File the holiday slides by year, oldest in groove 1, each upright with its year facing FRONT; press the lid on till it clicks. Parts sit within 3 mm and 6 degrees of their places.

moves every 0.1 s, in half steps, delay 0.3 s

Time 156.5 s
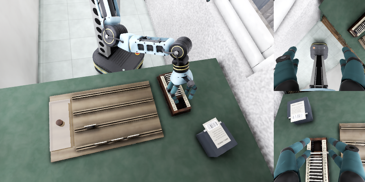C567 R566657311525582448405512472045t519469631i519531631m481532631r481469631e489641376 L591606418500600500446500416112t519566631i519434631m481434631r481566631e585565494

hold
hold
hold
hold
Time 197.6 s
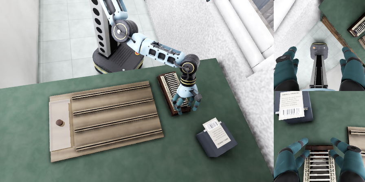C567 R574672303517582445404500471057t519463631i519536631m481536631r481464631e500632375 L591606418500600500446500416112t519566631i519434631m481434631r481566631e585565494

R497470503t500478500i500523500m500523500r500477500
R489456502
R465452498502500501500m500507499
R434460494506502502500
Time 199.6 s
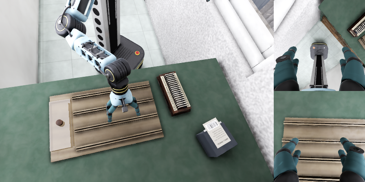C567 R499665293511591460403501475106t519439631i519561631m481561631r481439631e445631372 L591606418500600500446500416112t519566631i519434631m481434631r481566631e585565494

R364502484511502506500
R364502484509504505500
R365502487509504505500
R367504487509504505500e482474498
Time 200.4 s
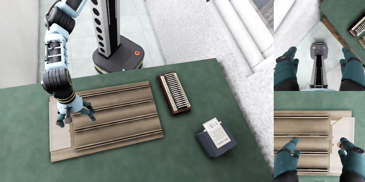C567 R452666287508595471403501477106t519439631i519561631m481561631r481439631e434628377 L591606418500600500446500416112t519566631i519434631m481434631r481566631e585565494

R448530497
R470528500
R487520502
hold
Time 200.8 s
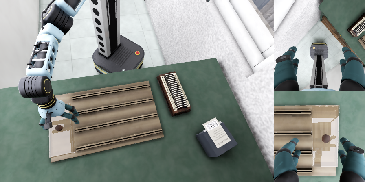C567 R437670284506596475402501478106t519439631i519561631m481561631r481439631e433625375 L591606418500600500446500416112t519566631i519434631m481434631r481566631e585565494

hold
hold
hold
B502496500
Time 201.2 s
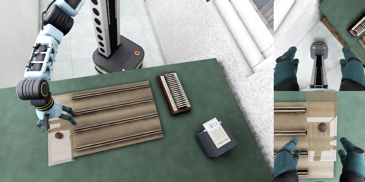C567 R434673284505597475402500478106t519439631i519561631m481561631r481439631e434624375 L591606418500600500446500416112t519566631i519434631m481434631r481566631e585565494

B509487500
B517477500
B519473500
B515478500
B507489500
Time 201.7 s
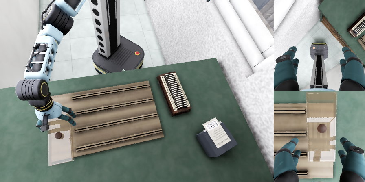C567 R434673282505596474402500479106t519439631i519561631m481561631r481439631e434624372 L591606417500600500446500416112t519566631i519434631m481434631r481566631e585565491

hold
hold
hold
hold
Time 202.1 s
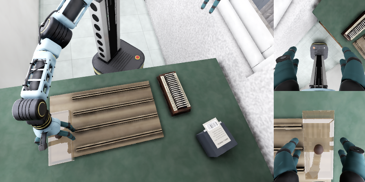C567 R435675269505597476402500479106t519439631i519561631m481561631r481439631e434624361 L591607402500600501446501416112t519566631i519434631m481434631r481566631e586565480

hold
hold
hold
hold
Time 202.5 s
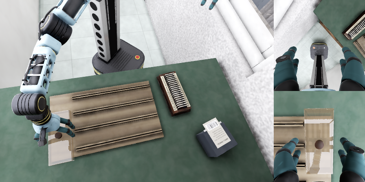C567 R435673271505597475402500479106t519439631i519561631m481561631r481439631e434624362 L591606405500600500446500416112t519566631i519434631m481434631r481566631e586565480

hold
hold
hold
R499502504
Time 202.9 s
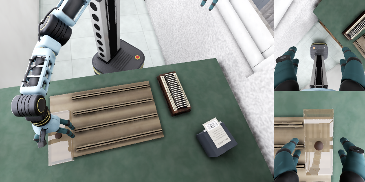C567 R435673271505597475402500479106t519439631i519561631m481561631r481439631e434625362 L591606405500600500446500416112t519566631i519434631m481434631r481566631e586565481

R501510504
R502522505
R501534503
R501540503
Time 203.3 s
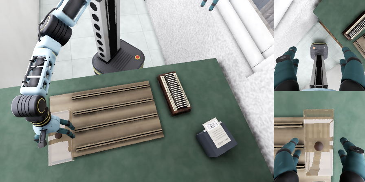C567 R435674271505597475402500479106t519439631i519561631m481561631r481439631e434624362 L591606405500600500446500416112t519566631i519434631m481434631r481566631e586565481

R499536502
R501528504t500505500i500495500m500494500r500506500
R499518504t500511500i500489500m500489500r500511500
Rt500507500i500494500m500495500r500506501
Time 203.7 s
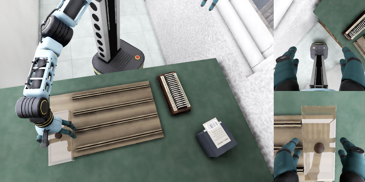C567 R435679271505597475402500479106t519439631i519561631m481561631r481439631e435626362 L591606405500600500446500416112t519566631i519434631m481434631r481566631e586565481

Rt500507501i500488502m500487502r500517503
Rt500517501i500471500m500470500r500536501
Rt500530499i500453494m500452494r500554495
Rt500534498i500454492m500454492r500555493
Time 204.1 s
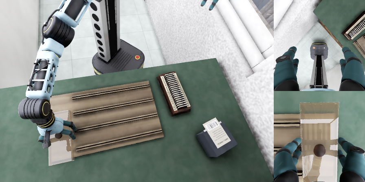C567 R435681271506597475402501479090t519447632i519554632m481554631r481440630e436626361 L591606405500600500446500416112t519566631i519434631m481434631r481566631e586565481

Rt500535498i500456493m500456492r500551494
Rt500526500i500466497m500466497r500538499
R497506501t500508501i500488501m500488501r500513502
R497498503t500499500i500501500m500501500r500499500
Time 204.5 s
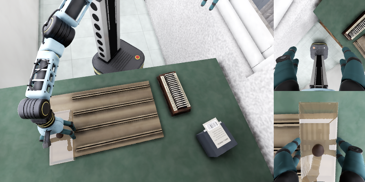C567 R436681271507597475402502479085t519447631i519548633m481548632r481446631e436626361 L592606405500600500446500416112t519566631i519434631m481434631r481566631e586565480

R498494506t500497500i500503500m500503500r500497500
R500492511t500495500i500505500m500504500r500495500
R500490519t500493500i500509499m500510499r500493500
R497494527t499495500i500508499r500495500
R495498521i500506499r500498501
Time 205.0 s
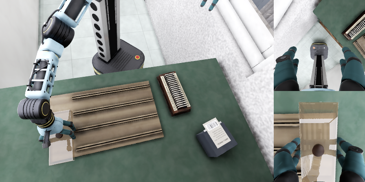C567 R435681271506597475402501479090t519445631i519551632m481550632r481444630e436627362 L591606405500600500446500416112t519566631i519434631m481434631r481566631e585565480

Rr500501501
R499500504t500501500
hold
hold
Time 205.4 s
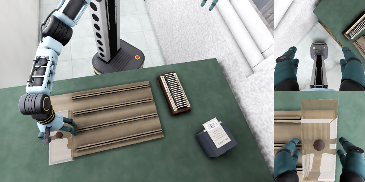C567 R435680274505597474402500479105t518438631i519559632m481559632r481438630e433629365 L591606405500600500446500416112t519566631i519434631m481434631r481566631e586565481

Rm500501500
hold
R501504504
R501510504500502500500
R501514503501504498500
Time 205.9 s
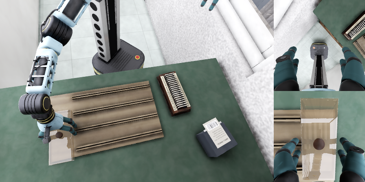C567 R435680274505597475402500479105t518439631i519560632m481561631r481439631e433629365 L591606405500600500446500416112t519566631i519434631m481434631r481566631e586565481

R501514503
R499510502
hold
R499502504
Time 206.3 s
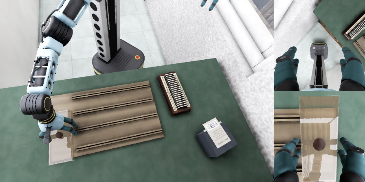C567 R435682275505597475402500480105t518439631i519560632m481561631r481439631e433630365 L591606405500600500446500416112t519566631i519434631m481434631r481566631e586565481

hold
Rt500511500i500490500m500489500r500512500
hold
Rt500503500i500499500m500498500r500501500
Rt500507501i500487501m500487501r500512501
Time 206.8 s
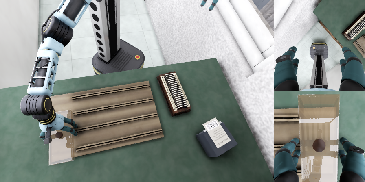C567 R435682275506597475402501480105t518439631i519560632m481561631r481439631e433630365 L591606405500600500446500416112t519566631i519434631m481434631r481566631e586565481

Rt500520501i500467500m500467500r500532500
Rt500533498i500449492m500449493r500550493
Rr500549493
hold
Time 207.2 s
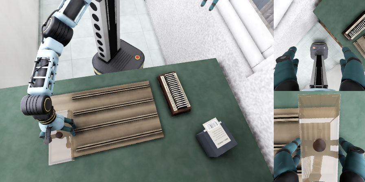C567 R435683275506597475402501480090t518447632i519553632m481554632r481447632e433630365 L591606405500600500446500416112t519566631i519434631m481434631r481566631e586565481

hold
R499494502
R501482503
R501464504
R506448506
R523436514
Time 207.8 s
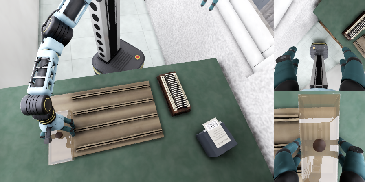C567 R435682275506597475402501480085t518450632i519551632m481551632r481449632e433630365 L591606405500600500446500416112t519566631i519434631m481434631r481566631e586565481

R545432522
R573440534500498500500e490502511
R595452544
R609470551
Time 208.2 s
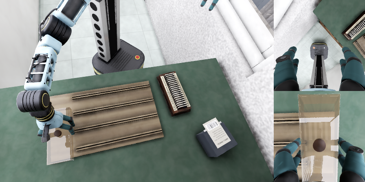C567 R437673276505597475402500480085t518450632i519551632m481551632r481449632e432629366 L591606405500600500446500416112t519566631i519434631m481434631r481566631e586565481

R614486555501496498500
R617496554
R619500554503496499500e511510498
R619502554e514504490
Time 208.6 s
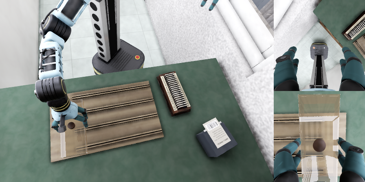C567 R454665282505596474402499480085t518450632i519551632m481551632r481449632e431631368 L591606405500600500446500416112t519566631i519434631m481434631r481566631e586565481

R618502556501496498500e517502487
R619500554e521500482
R619500554501496498500
R619500554
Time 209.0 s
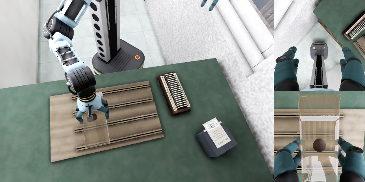C567 R474665291505597475402499478085t518450632i519551632m481551632r481449632e432633369 L591606405500600500446500416112t519566631i519434631m481434631r481566631e586565481

R617500554
R617500554501496498500
R617500554
R619500554
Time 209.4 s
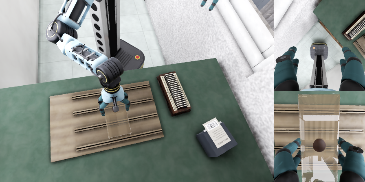C567 R495665300505597475403499476085t518450632i519551632m481551632r481449632e437633365 L591606405500600500446500416112t519566631i519434631m481434631r481566631e586565481

R619498554499496496500
R619498554
R619498554
R619500554501496498500
